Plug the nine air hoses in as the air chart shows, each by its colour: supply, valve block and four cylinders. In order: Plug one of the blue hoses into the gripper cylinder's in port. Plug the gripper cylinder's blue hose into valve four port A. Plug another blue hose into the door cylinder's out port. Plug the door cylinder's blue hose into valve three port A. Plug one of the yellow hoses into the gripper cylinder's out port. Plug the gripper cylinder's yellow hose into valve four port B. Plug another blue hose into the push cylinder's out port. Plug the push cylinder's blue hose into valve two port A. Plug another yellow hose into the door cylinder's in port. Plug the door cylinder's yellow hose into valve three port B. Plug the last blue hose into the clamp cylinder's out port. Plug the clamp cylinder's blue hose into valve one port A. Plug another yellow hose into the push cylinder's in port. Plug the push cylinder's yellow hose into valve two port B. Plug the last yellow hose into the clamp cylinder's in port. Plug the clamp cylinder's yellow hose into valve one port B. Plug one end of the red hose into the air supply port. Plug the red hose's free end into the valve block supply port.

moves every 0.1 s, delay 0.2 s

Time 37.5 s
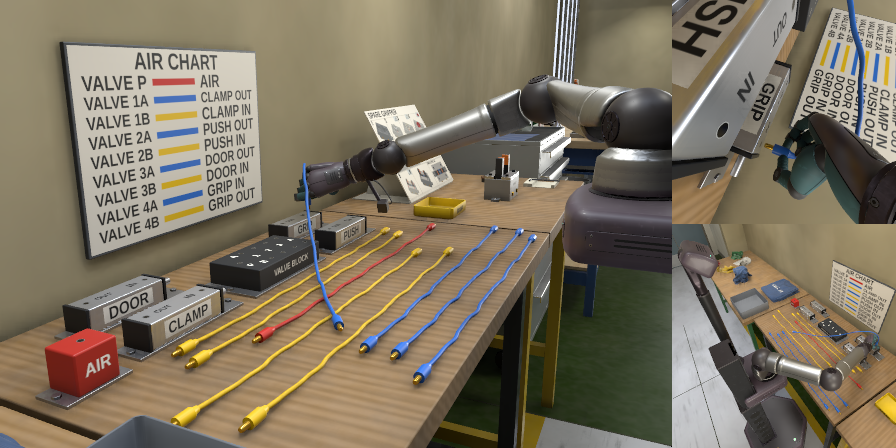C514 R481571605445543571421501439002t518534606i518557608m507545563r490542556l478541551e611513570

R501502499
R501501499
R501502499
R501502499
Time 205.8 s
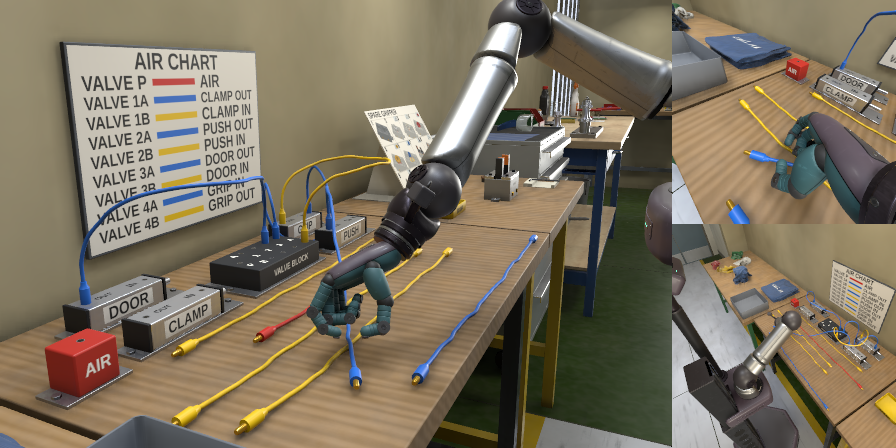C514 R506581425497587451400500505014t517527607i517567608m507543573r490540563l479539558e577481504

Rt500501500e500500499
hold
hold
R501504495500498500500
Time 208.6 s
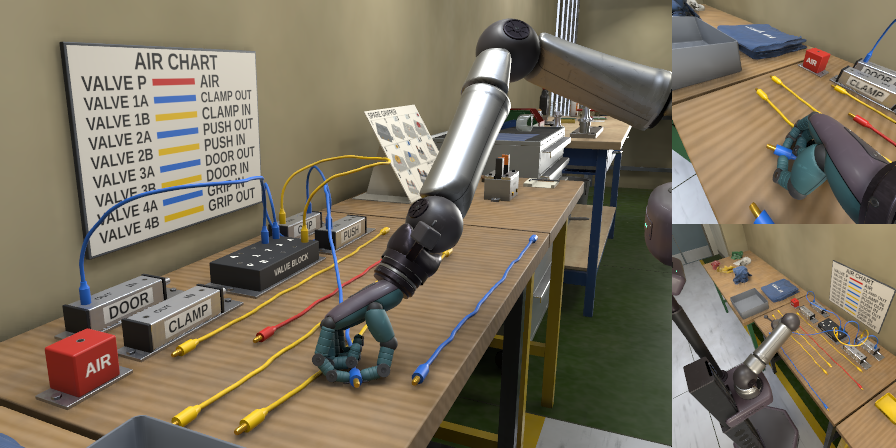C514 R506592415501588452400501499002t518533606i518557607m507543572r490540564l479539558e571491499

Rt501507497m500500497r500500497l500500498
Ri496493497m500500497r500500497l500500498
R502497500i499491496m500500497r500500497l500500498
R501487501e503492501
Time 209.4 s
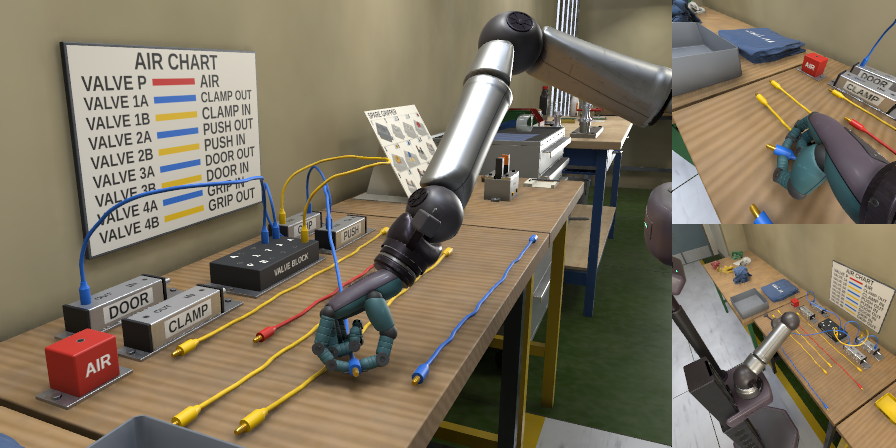C514 R506587415501588452400500499002t518534606i518558609m507544565r491541558l479541552e572488499

R489480530511498503500t500510495i502489494e520461461
R491489527510498503500t500509496i502490495m500501499r499501499l500501499e516473461
R493493525510498503500t501508496r500502499
R494495524510498502500e518481433
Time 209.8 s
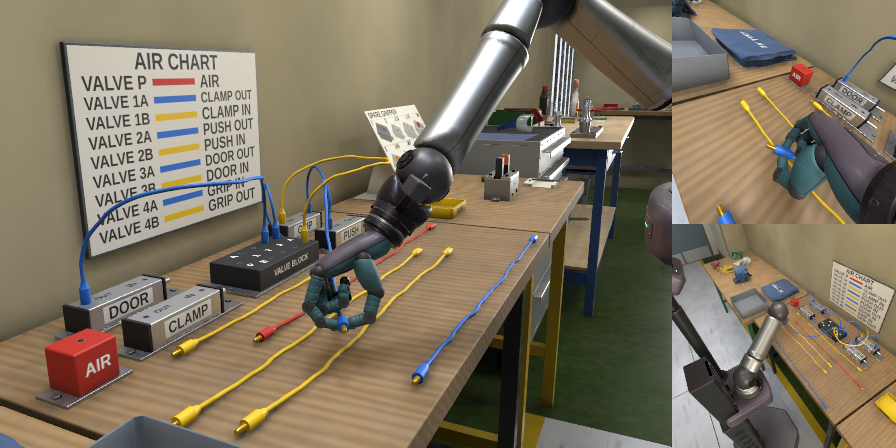C514 R502579426499593464400498496002t518534606i518558609m507545563r490542556l478542551e580471488

R493493523510498502500e519486426
R491489522510498503500t501509496e517492439
R492489524510499503500t501511495i502488493e511497465
R493493526510499503500t501510496i502489494e506500480
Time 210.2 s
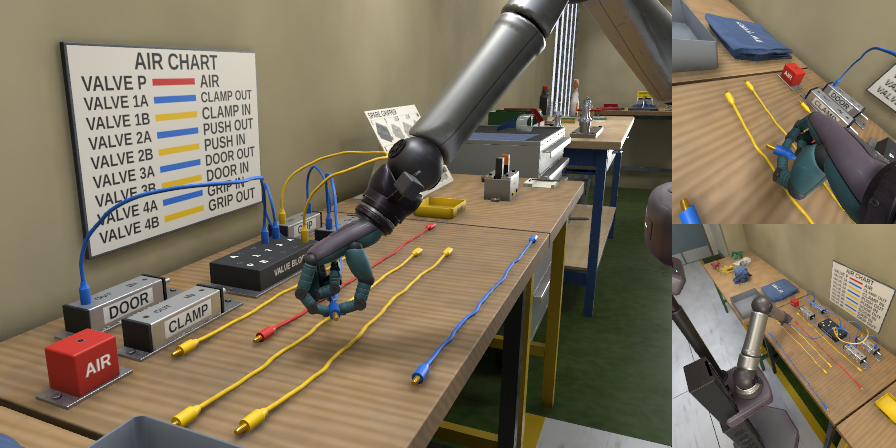C514 R499577434498597475400496493003t518534606i518558609m507545563r490543556l478542551e585464469

R490493532513498503500t501508496i502491495e504502482
R486491541517497504500e503504480
R483488550521496505500e502505481
R483487554522496505500e500507484
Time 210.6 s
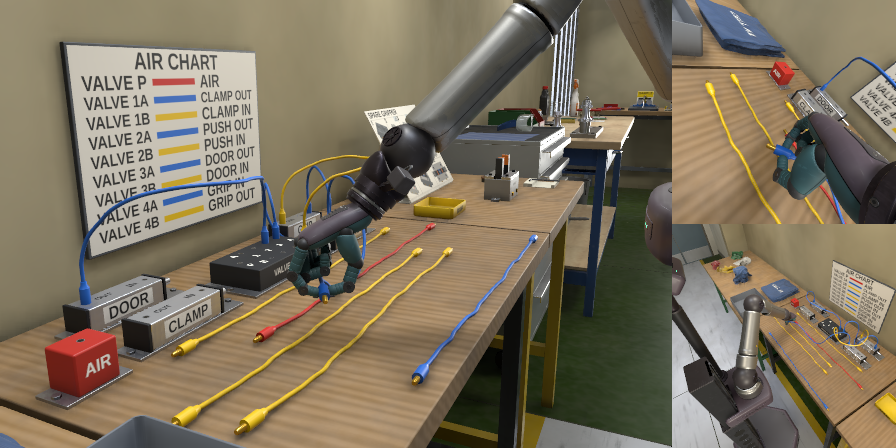C514 R495574445495599488401493490003t518534606i518558609m507545563r490543556l478542551e588463459

R482487554523496505500e498508488
R482487554523496505500e496509492
R482487554523495506500e493509497
R482488555522495506500
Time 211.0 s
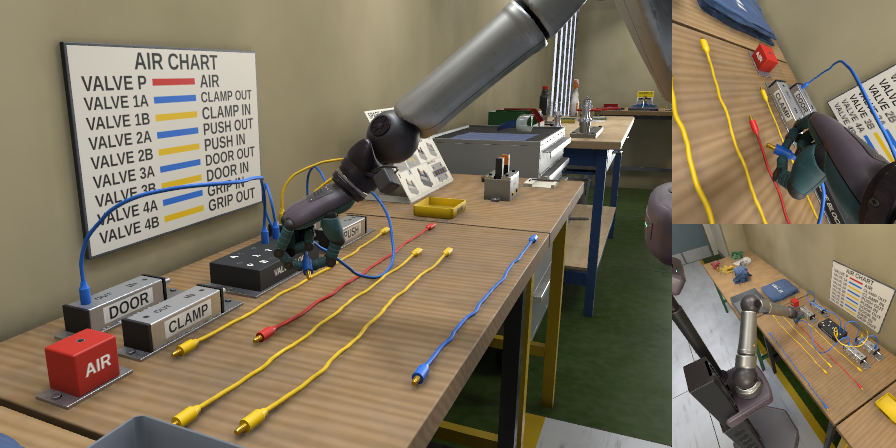C514 R487569467488598518402491482003t518534606i519558609m507545563r490543556l478542551e588466454

R482488555522496506500
R482488555522496505500
R482488554523496505500
R482489554523496506500
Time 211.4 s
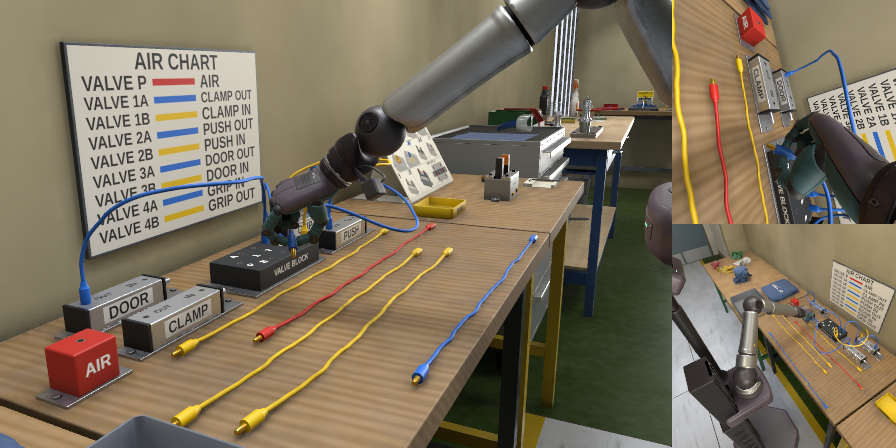C514 R480565487480589542404491474003t518534606i519558609m507545563r490543556l478542551e585468455

R481490554523495506500
R481491555522495506500t500509496i501490494
R479498554522495505500t500511495i502488493
R476506552522496506500t501513494i503486492
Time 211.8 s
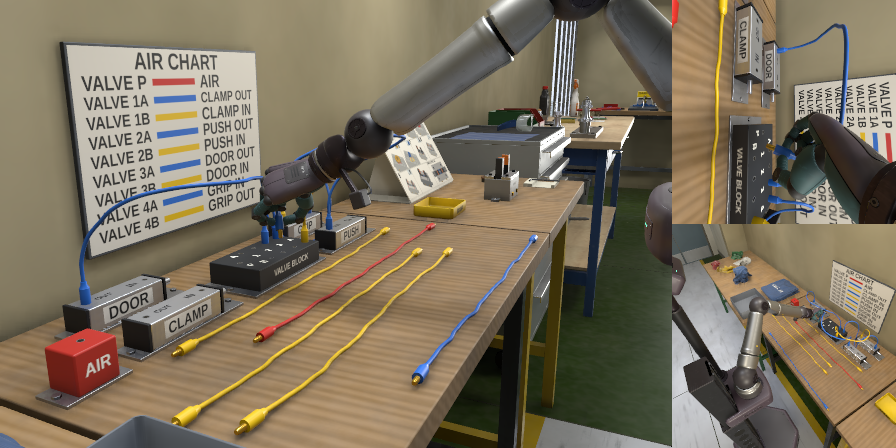C514 R474562505473574561406493467003t518534606i519558609m507545563r490543556l478542551e582471461

R475517545521496505500t501515493i503485491
R476523537519496505500t502516491i504483489
R481522527515497504500t502517491e481538516
R486518518512497503500e486531512
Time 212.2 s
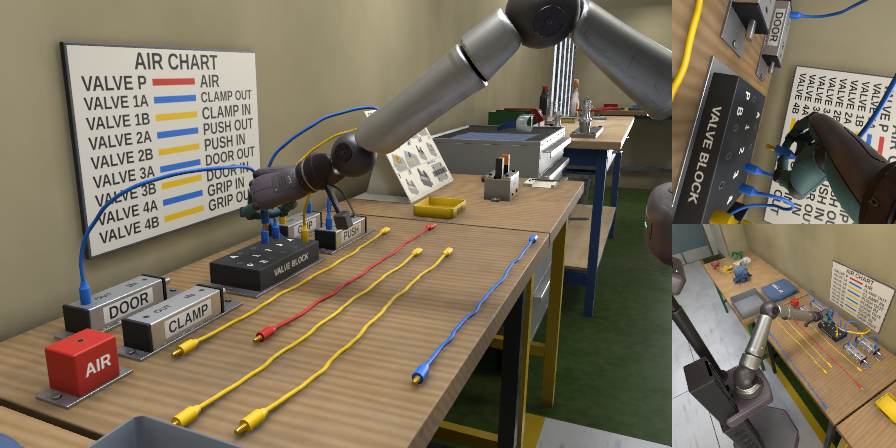C514 R464565525465552578408498461002t518534606i519557608m507545563r490543556l478542551e573483471

R492511511e491521507
Rt501512494i503487493
R500501502501500501500t501508496i502491495
hold
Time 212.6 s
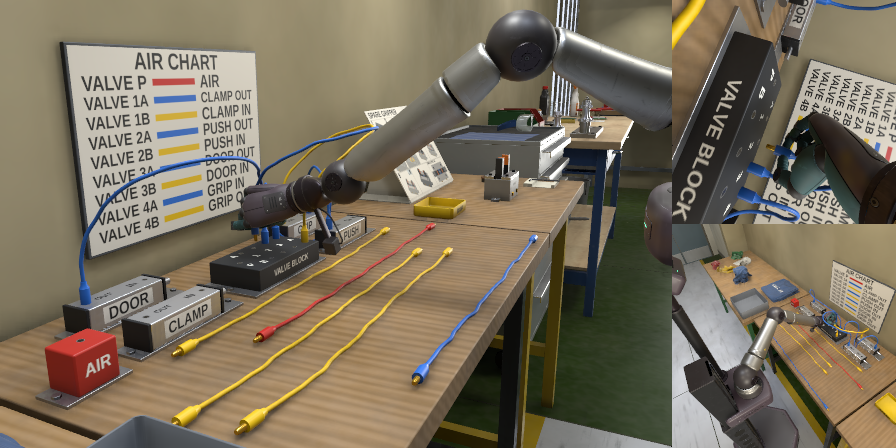C514 R459570529463543582409500458002t518534606i518557608m507545563r490543556l478542551e569490474

hold
hold
hold
hold
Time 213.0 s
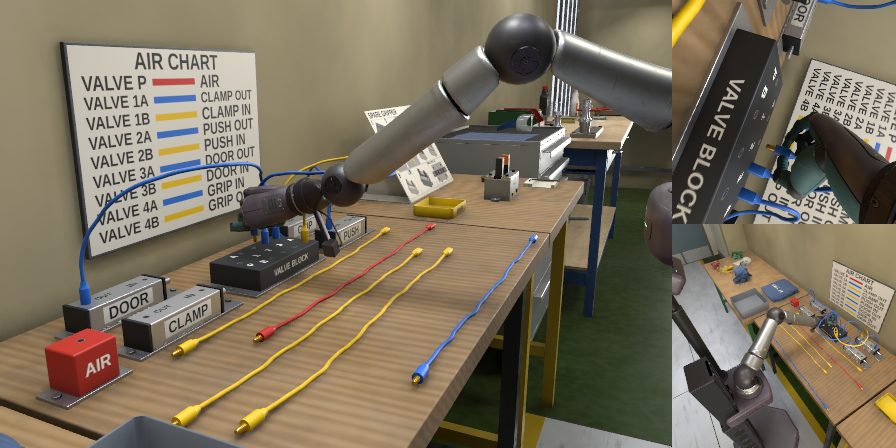C514 R459570530462542582409500459003t518534606i519558609m507545563r490543556l478542551e569491474

hold
hold
hold
hold
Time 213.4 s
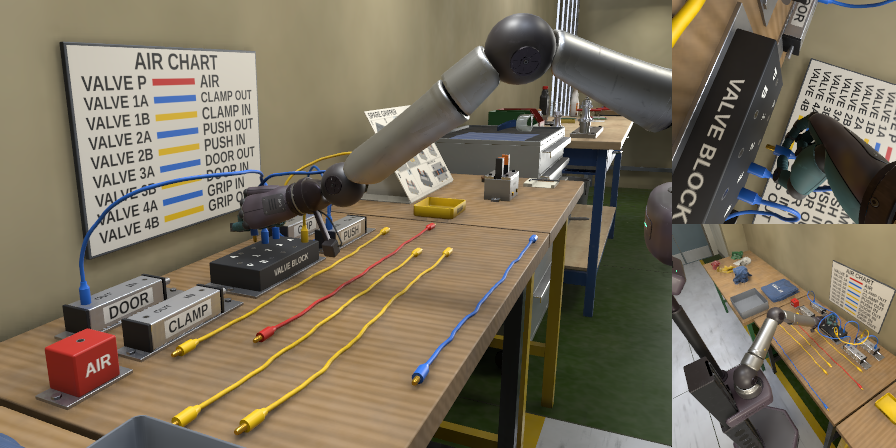C514 R459570530462542582409500459003t518534606i519558609m507545563r490543556l478542551e569491474

hold
hold
hold
hold
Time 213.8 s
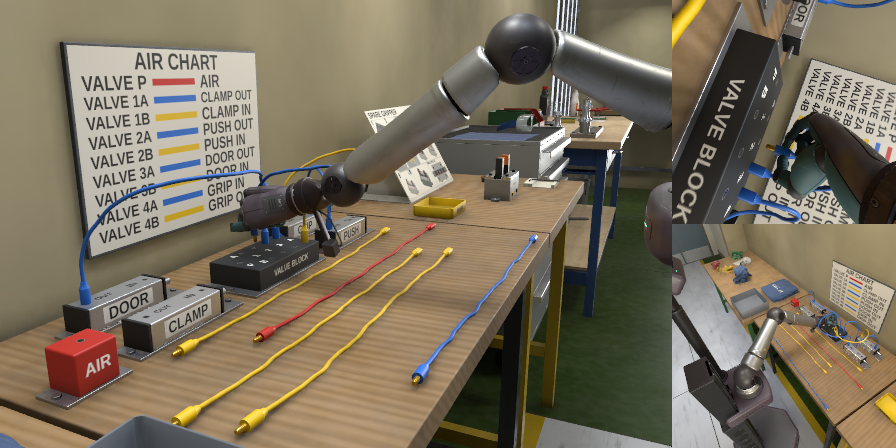C514 R459570530462542582409500459003t518534606i519558609m507545563r490543556l478542551e569491474

hold
hold
R501500501
R500503501499500500500
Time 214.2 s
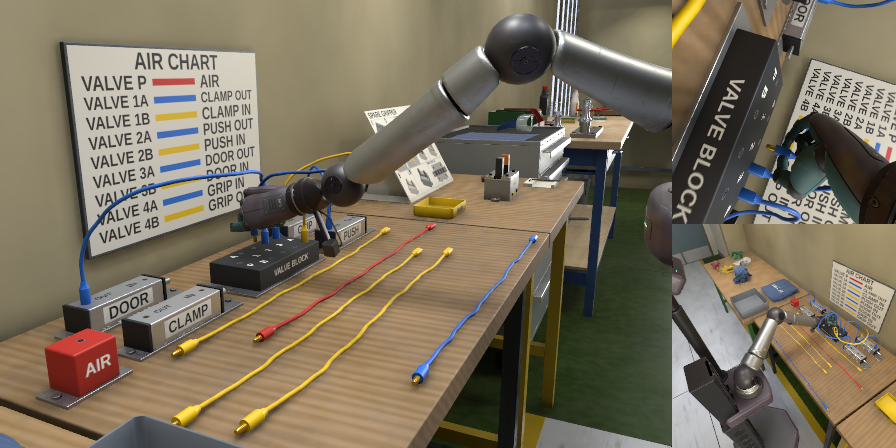C514 R459570530462542582409500459003t518534606i519558609m507545563r490543556l478542551e569491474

R499505501
R500506501
R500505501
R501503501
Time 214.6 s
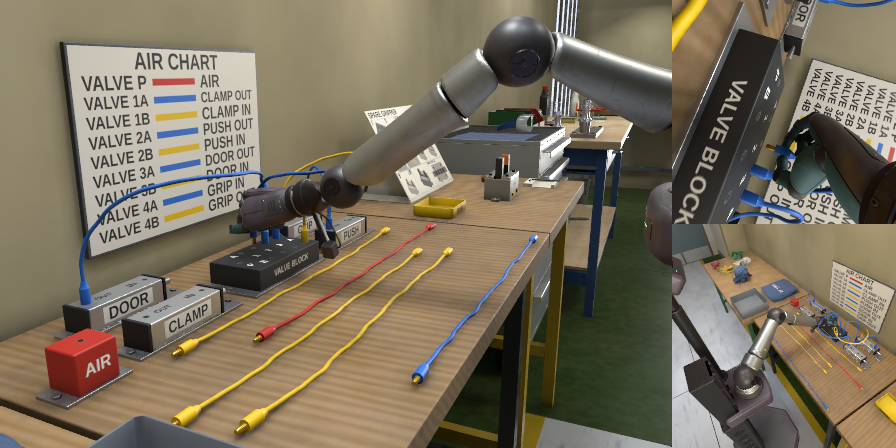C514 R459571530462543582409500459003t518534606i519558609m507545563r490543556l478542551e569492474

R501502500
R501502500
R501502500
R501502500
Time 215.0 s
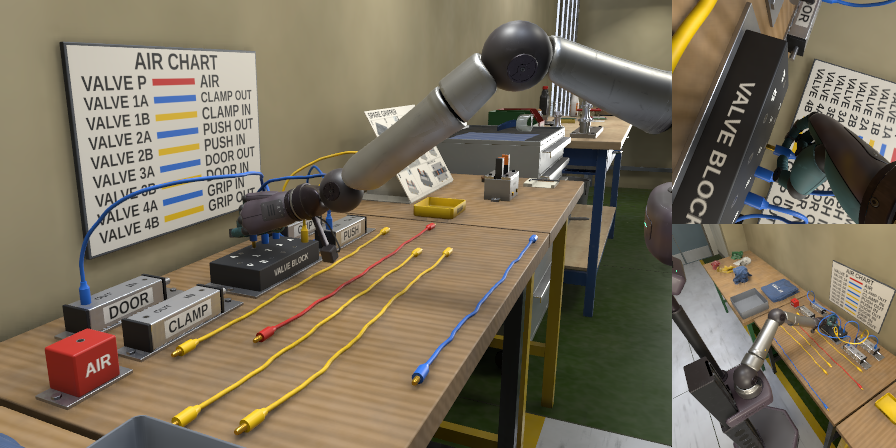C514 R459573530462543582409500459003t518534606i519558609m507545563r490543556l478542551e568494475

R502502501
R502503501
R502504501
R502505500t500509496i501490494
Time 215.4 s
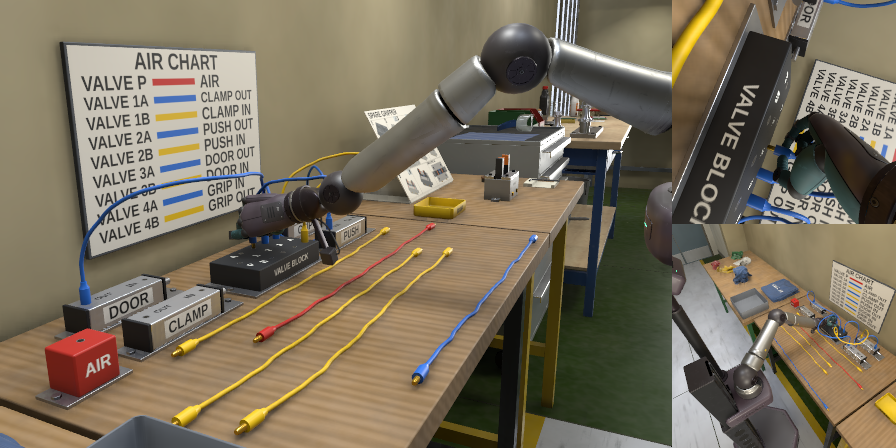C514 R458574530462543582409499459003t518534606i519558609m507545563r490543556l478542551e568495475

R502506500t501511495i502488493
R501499500500500500500t502513494i503486492
R502498501t502514493i503485491
hold
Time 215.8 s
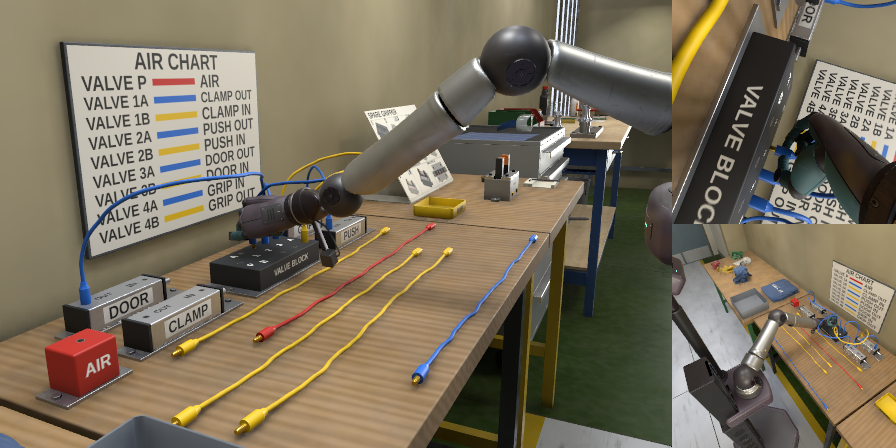C514 R458575530462543582409499459002t517534606i519558609m507545563r490543556l478542551e568495475

hold
hold
hold
R502500500
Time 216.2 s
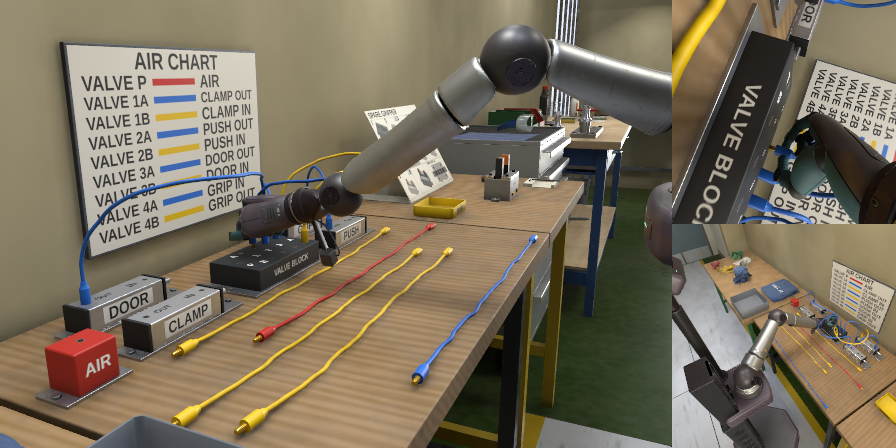C514 R458574530462543582409499459002t517534606i519557609m507545563r490543556l478542551e568495475

R504503500t503521487i504479485r500500501
R505506500t504526482i506474479
R506509501499500500500t504526482
R506512502r500500499
R505514502
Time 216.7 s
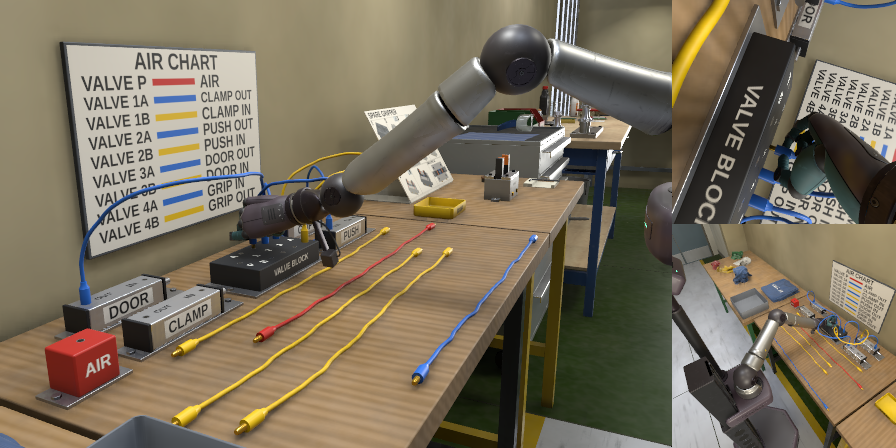C514 R459575530462542582409499459001t517535605i518558608m507545563r490543556l478542551e568495475

R506514501
R506516501
R506518502
R505517502
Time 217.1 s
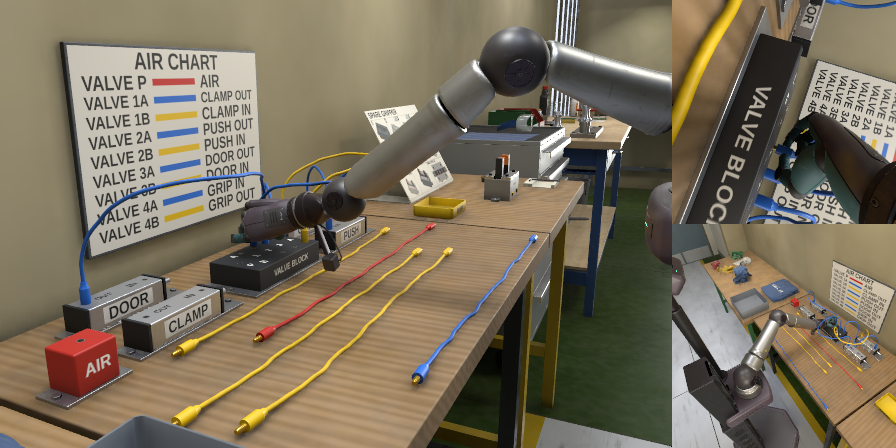C514 R459576530462542582409498459000t517536605i518559609m507545563r490543556l478542551e567496476

R505513501
R504509501
R503505500
R502502500
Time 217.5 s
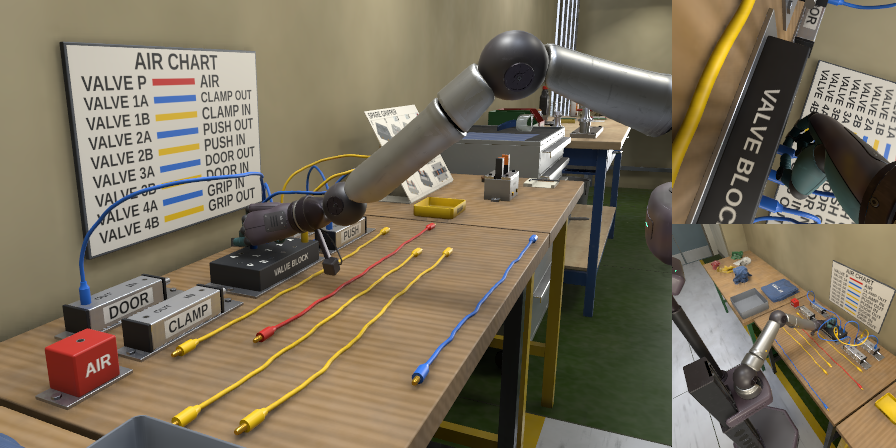C514 R459578530461542582409497459000t515537604i518560609m507545563r490543556l478542551e567497476

R501500499
R501499499
hold
hold
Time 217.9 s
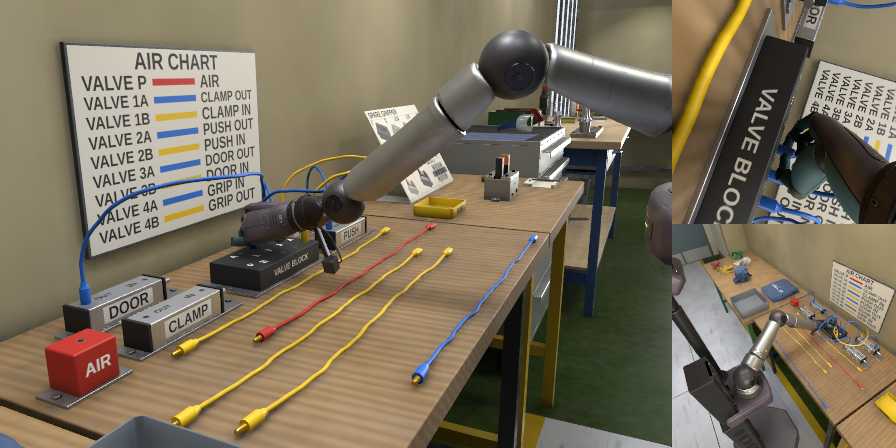C514 R459578530462543582409498459000t516537605i518559609m507545563r490543556l478542551e567497475

hold
R502498499
R502496499
R502495499
hold
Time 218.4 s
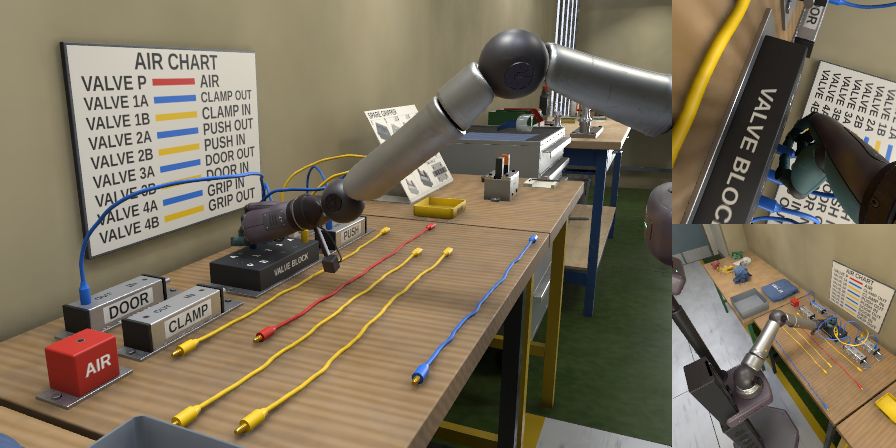C514 R459577530462543582409499459000t517537605i518559609m507545563r490543556l478542551e567496475

hold
hold
R501495499
R501494499
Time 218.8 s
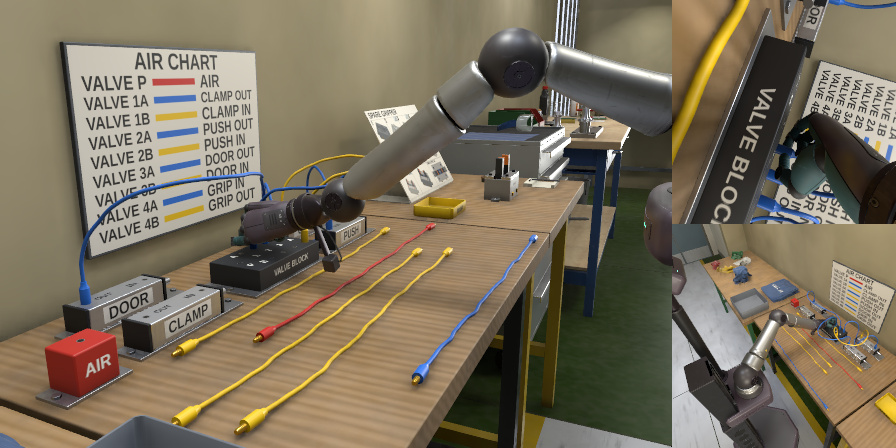C514 R459577530462543582409499459000t517537605i518559609m507545563r490543556l478542551e567496475

hold
hold
R502499500500500500500
hold
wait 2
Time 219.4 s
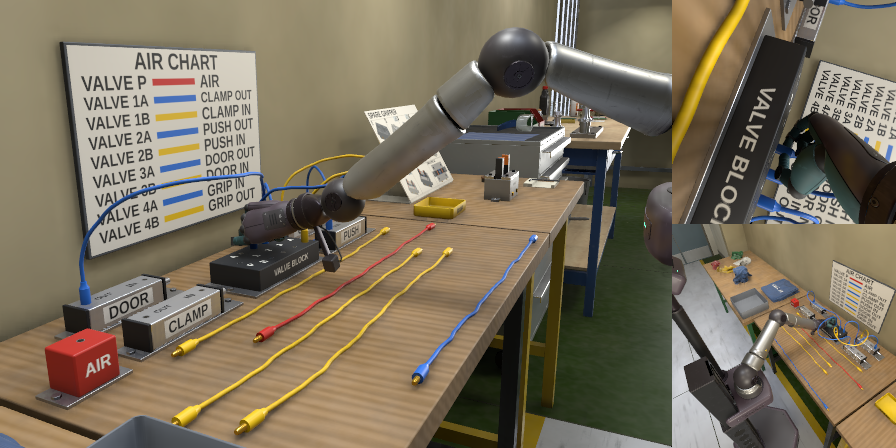C514 R459577530463543582409499459000t517537605i518559609m507545563r490543556l478542551e567496475

Rt504523485i506474480r499500500
Rt503514493i504483489m500499504r499500503l501499503
Rt501499501i501500497m500499509r500497505l501497505
Rt500491502i499508499m499501508r500498508l500499506
Rt500489502i499509499m499500506l500499504
Rt500490501i499507499m500500504r500500505l500499503
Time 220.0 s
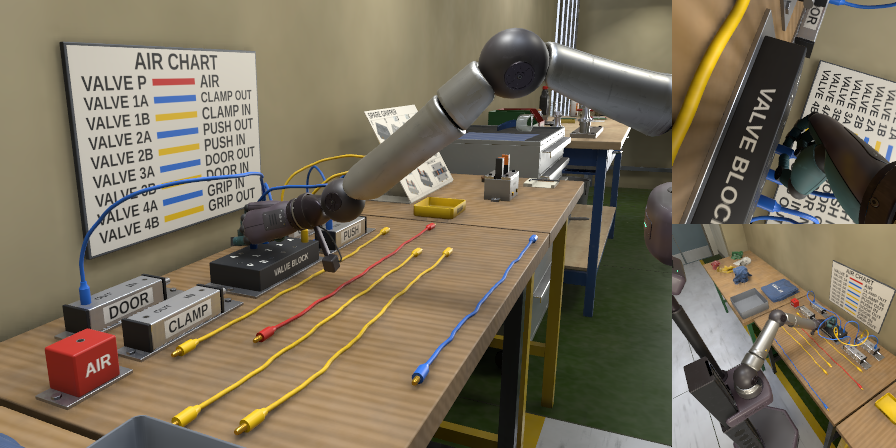C514 R459577530463543582409499459001t517536605i518560609m507544567r490542559l479541553e567496475

Rt500497500i500502500r500500502l500500504
Rr500500502l500500504
Rm500500501l501500504
Ri500499500
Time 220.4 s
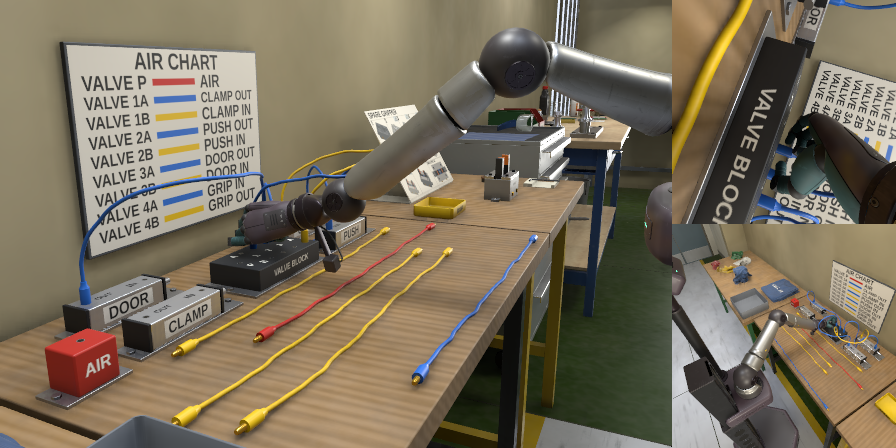C514 R460577530463543582409500459016t517525607i517569607m506544574r490540565l478539559e567496475

R502496497
R507490488500500501500
R514483477500498501500
R524476467498495499500l500500499
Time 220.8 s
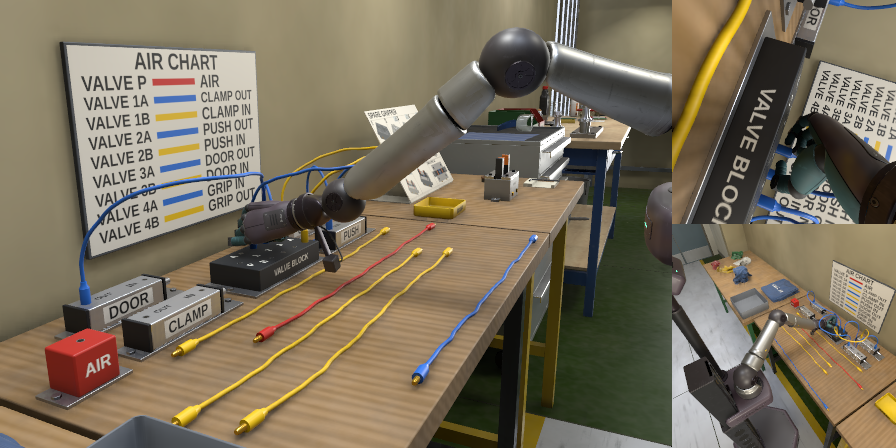C514 R460577530463543582409499459015t517526607i517568608m506544574r490541567l479539562e567496475

R533472461497491497500l500500498
R539471459496488496500
R543473459496487495500l500500498
R545477459495486495500l500500499
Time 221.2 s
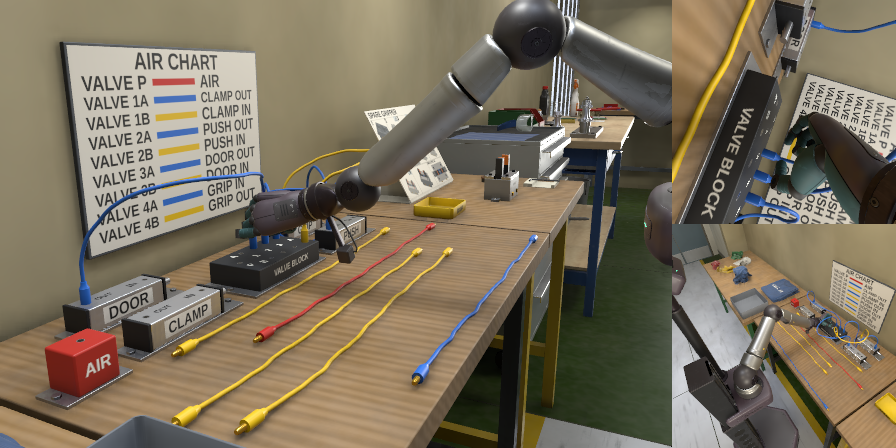C514 R466570519458545579411499454015t517526607i517568608m506544575r490541567l479539561e572483472

R547480458495486495500
R548482458495486495500
R545483457495486495500e534464517
R537485452495485495500
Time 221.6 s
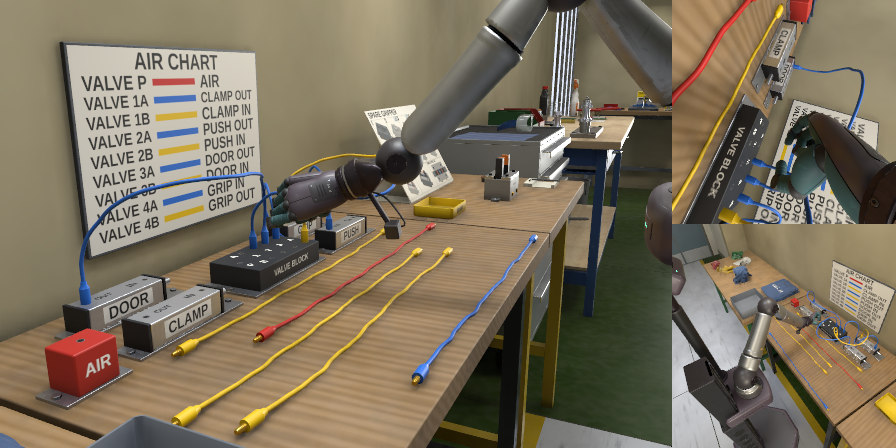C514 R483561502447552568421501438015t517526607i517568608m506544575r490541566l479539560e587461477

R523488448495485495500
R503492445495486495500
R483499448495486494500
R466507456496486495500
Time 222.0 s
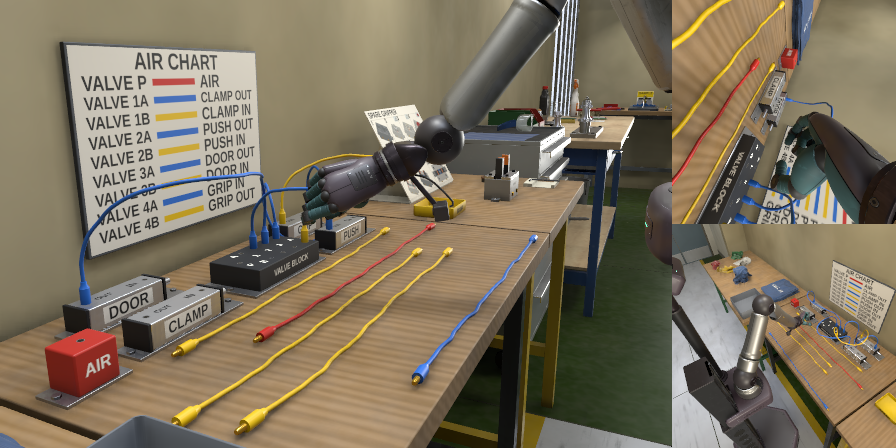C514 R493557487440557556432501426015t517526607i517568608m506544575r490541566l479539560e595453480

R458514468496486495500
R456518480496487496500
R460517491496489497500
R469514497496492498500
